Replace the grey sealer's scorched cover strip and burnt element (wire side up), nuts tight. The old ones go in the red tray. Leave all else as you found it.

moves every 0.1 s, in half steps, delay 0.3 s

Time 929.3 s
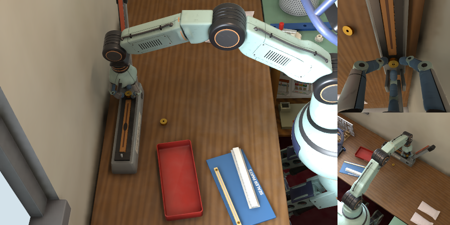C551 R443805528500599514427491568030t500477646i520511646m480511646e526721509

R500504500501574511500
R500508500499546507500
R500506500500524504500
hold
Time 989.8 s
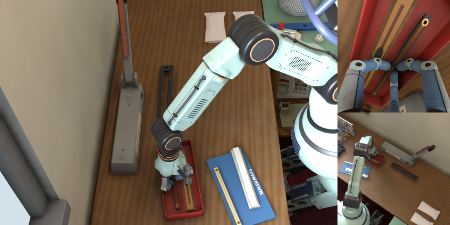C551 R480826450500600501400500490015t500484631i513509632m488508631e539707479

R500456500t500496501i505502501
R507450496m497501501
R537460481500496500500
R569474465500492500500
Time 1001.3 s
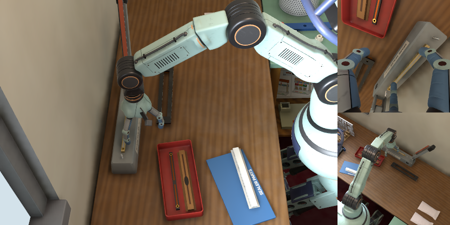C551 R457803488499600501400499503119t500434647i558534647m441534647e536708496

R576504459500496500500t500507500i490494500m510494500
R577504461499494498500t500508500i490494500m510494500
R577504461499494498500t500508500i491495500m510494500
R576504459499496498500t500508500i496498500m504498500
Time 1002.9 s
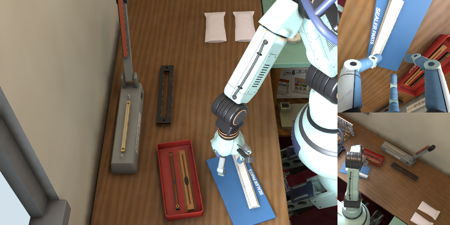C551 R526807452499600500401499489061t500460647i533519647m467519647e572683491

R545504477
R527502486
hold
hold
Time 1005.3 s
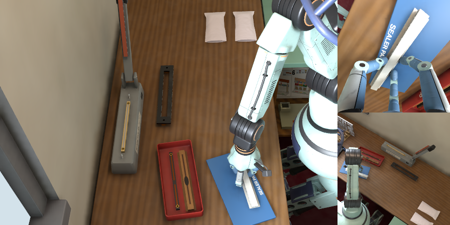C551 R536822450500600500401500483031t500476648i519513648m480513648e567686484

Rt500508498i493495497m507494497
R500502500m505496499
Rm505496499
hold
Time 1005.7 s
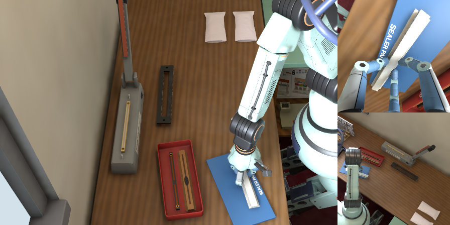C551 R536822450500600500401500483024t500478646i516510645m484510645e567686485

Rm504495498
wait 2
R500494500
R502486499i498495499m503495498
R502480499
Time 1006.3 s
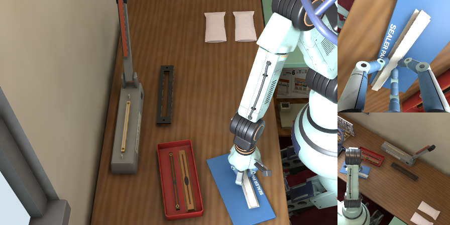C551 R536823450500600500401500483021t500479647i514510645m486510646e567686484

R500476500
R500484500i496496498m503496498
R500494500
hold
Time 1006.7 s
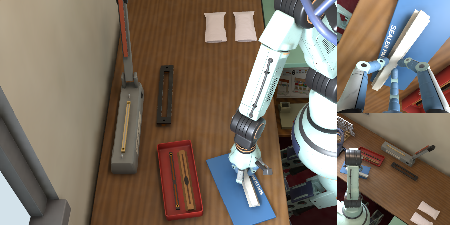C551 R536820450500600500401500483021t500479647i514510645m486510646e569685486

hold
R477494512
R451488527499502498500
R433482541499506498500
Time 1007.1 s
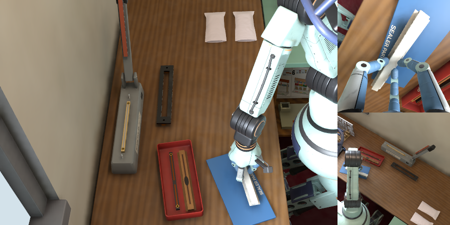C551 R536818450500600500401500483021t500479647i514510645m486510645e570684487

R423480548500506500500
R418478551502506499500
R414478551502506499500
R413480549500506500500
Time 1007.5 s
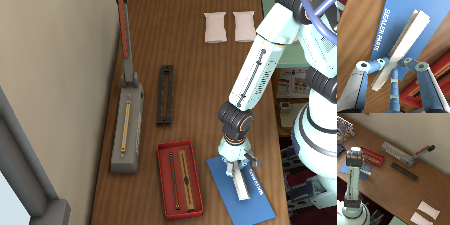C551 R527815455501600499401501485021t500479647i514510645m486510645e569684489

R413482549500506500500
R414484546502506499500
R413486545502506499500
R410486544500506500500
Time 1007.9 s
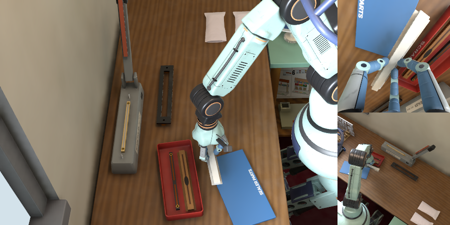C551 R508811466502600499401502490021t500479647i514510645m486510645e563687492

R409486542500506500500
R409488542500506500500
R408490540501506502500
R410492539501506502500
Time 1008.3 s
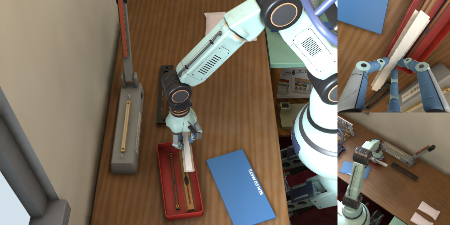C551 R488807476503600499400503494021t500479647i514510645m486510645e554692493

R409492537500506500500
R405492539502506499500
R407494538502506499500
R413498533500506500500
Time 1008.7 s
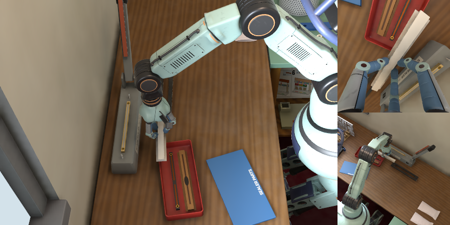C551 R468805486504600499400504499021t500479647i514510645m486510645e542701496

R422502528
R447508520501504502500
R473512509
R490508503
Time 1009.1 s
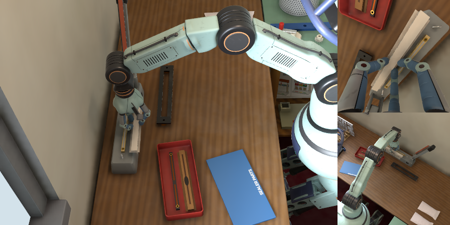C551 R448804494506600499400506504021t500479647i514510645m486510645e528717498

hold
R500500500
hold
hold
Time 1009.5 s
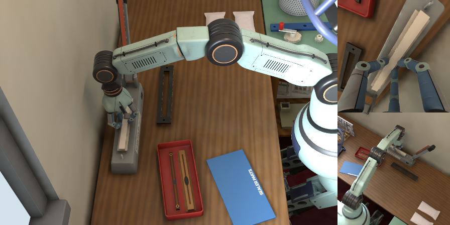C551 R440806497505600499400505506021t500479647i514510645m486510645e522726499

R500502500
R498504501500498500500
R498506501
R500510500
R500512500
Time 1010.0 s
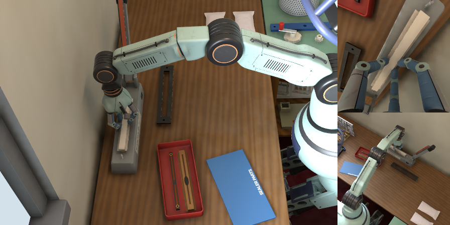C551 R440806497505600499400505505021t500479647i514510645m486510645e522726499

R500510500
R500510500
R500510500
R500506500
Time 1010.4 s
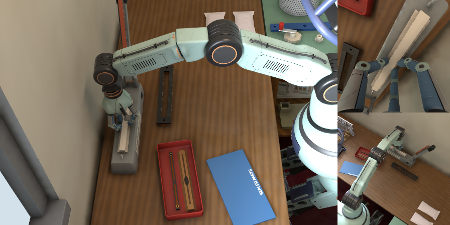C551 R440808497505600499400505505021t500479647i514510645m486510645e522727499

R500502500
hold
hold
R500500500t500503499i498498499m502498499
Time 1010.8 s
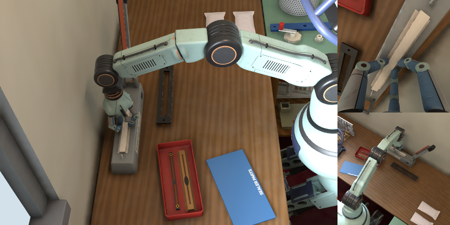C551 R440810497505600499400505505021t500479647i514510645m486510645e522727499

R500498500t500501500i500500501m500500501
Rt500498500i502501500m498501500
R500496500t500496500i504502500m496502500
R500486500t500493500i508503500m492503500
R498476501t500494499i508503500m492503500
R498474501t500497499i506502501m494502501
R500476500t500500499
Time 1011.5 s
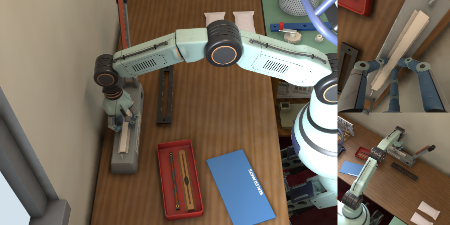C551 R440809497505600499400505505027t500476647i516512646m484512646e522727499

R500484500i502500501m498500501
hold
hold
hold
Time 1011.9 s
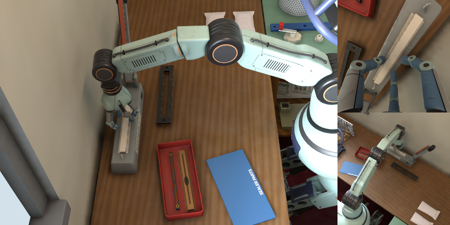C551 R440804497505600499400505505039t500472647i523514646m477514646e522726499

R523500518t500489500i511506500m489506500
R545502535499500503500t500477500i520511500m480512500
R567502551t500479500
R578504561501500502500
R583504566501500502500
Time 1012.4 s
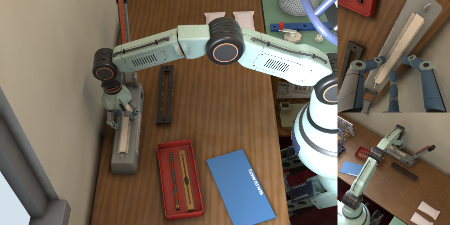C551 R442804498505600499400505505043t500470647i525515647m475515647e524723500

R585506565501500502500
R582506564501500502500i501501500m499500500
R579506563503500501500
R568506553503502501500
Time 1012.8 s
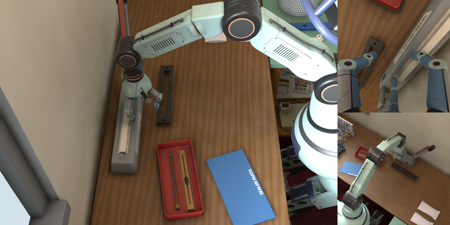C551 R458805511502600499400502505083t500450647i543524647m457525647e536707505

R550506540
R527504522500500500500
R508500507
hold
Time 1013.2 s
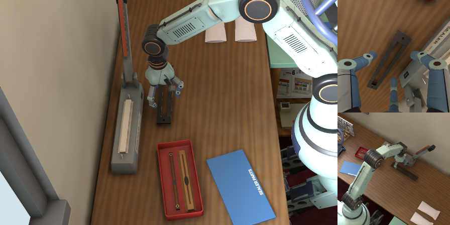C551 R475806524500600500400500505085t500449647i543525647m457525647e547697509

hold
R487512522
R474524547
R467540559
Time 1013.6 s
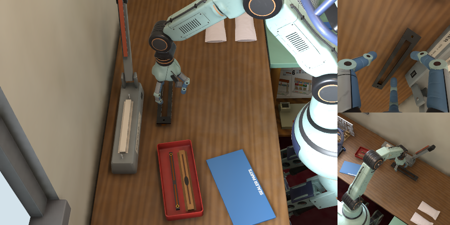C551 R479806527500600500400500505085t500449647i543525647m457525647e549696510

R468550557
R481550537
R492542515
R499532503
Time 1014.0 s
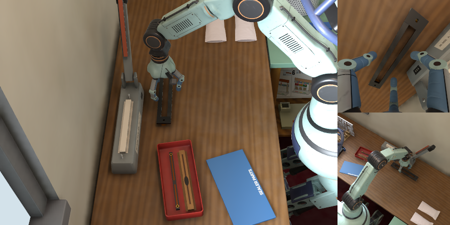C551 R473813537500600499400500505085t500449647i543525647m457525647e544701514

R500524500
R500512500
R500504500
hold
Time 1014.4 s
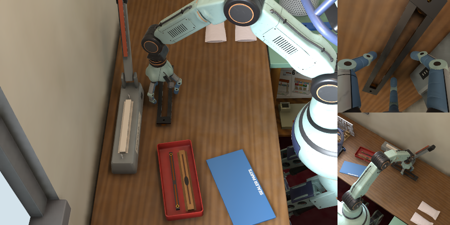C551 R472821540500600500400500505085t500449647i543525647m457525647e538707518

hold
Rt500512500i490494500m510494500
R502500499
Rt500512500i490494500m510494500
Rt500500499i499499499m501499499
R500500500500498500500t500506499i493495498m507495498
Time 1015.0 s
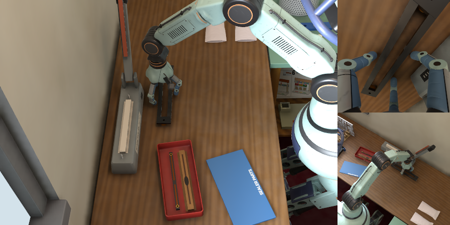C551 R471822540500600500400500505082t500451647i542525647m458524647e538708518

Rt500513496i486490495m514490495
Rt500517496i482488494m517488494
Rt500517496i487489496m513490496
Rt500522495i489487496m511488496
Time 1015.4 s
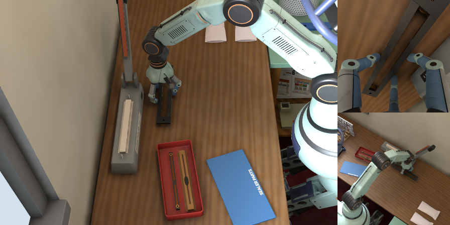C551 R472822540500600500400500505067t500457646i535521646m465521646e538708518

Rt500521495i493487497m508487497
Rt500520495i494486497m507486497
Ri488489495m512489495
hold
